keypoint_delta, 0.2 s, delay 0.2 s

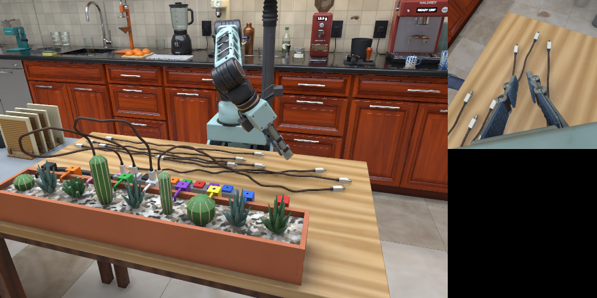R 163 406 861, 55 82 16, 35 -6 -93, 23. Base. Camera 508, -1 42 91, 100 2 0

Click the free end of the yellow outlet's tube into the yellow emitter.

R577538496563453480540457474 B500500500
